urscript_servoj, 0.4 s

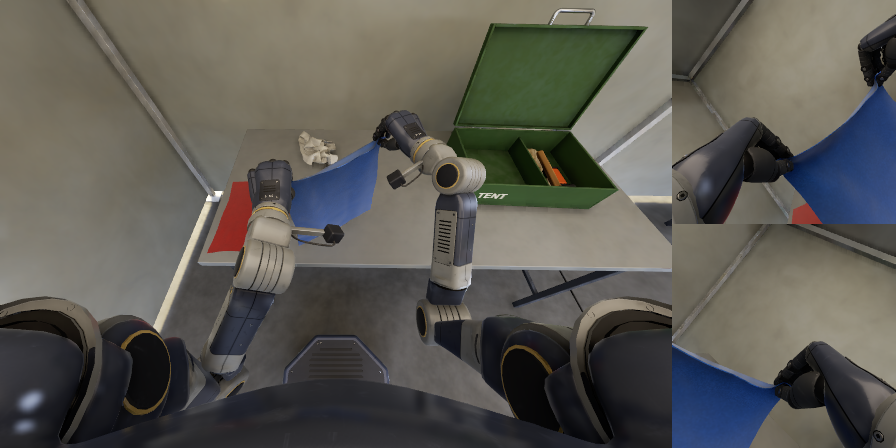R joints 7 24 -6 108 34 -55 -22, 592 -109 365, 64 30 -71, 64 31 71, 0, tips 13 40 125, 21 51 126, 4 50 127, -13 47 121, -27 49 109. L joints 23 4 -63 136 -48 -71 33, 448 107 363, 70 7 -71, -71 -8 -70, 0, tips 14 -42 125, 21 -52 126, 4 -50 126, -13 -47 122, -27 -49 109. Torso joints 656. Base. Head 0 57. Camera 103 0 724, 54 0 -84, 0 -100 0
servoj([0.1160, 0.4239, -0.1003, 1.8909, 0.5882, -0.9643, -0.3920]) # right
rq_move(255) # right
set_thumb([0.013, 0.040, 0.125]) # right
set_index([0.021, 0.051, 0.126]) # right
set_middle([0.004, 0.050, 0.127]) # right
set_ring([-0.013, 0.047, 0.121]) # right
set_little([-0.027, 0.049, 0.109]) # right
servoj([0.3964, 0.0748, -1.0945, 2.3668, -0.8319, -1.2371, 0.5844]) # left
rq_move(255) # left
set_thumb([0.014, -0.042, 0.125]) # left
set_index([0.021, -0.052, 0.126]) # left
set_middle([0.004, -0.050, 0.126]) # left
set_ring([-0.013, -0.047, 0.122]) # left
set_little([-0.027, -0.049, 0.109]) # left
set_torso([0.656])
set_base([0.000, 0.000, 0.0000])
set_head([0.0000, 0.9959])

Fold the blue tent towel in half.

servoj([0.1162, 0.4235, -0.1002, 1.8918, 0.5882, -0.9646, -0.3921]) # right
set_thumb([0.017, 0.061, 0.117]) # right
set_index([0.020, 0.039, 0.121]) # right
set_middle([0.005, 0.042, 0.123]) # right
servoj([0.3963, 0.0739, -1.0948, 2.3676, -0.8328, -1.2375, 0.5838]) # left
set_thumb([0.017, -0.063, 0.117]) # left
set_index([0.020, -0.037, 0.120]) # left
set_middle([0.005, -0.043, 0.123]) # left
set_base([0.000, 0.000, -0.0001])
set_head([0.0030, 0.9943])
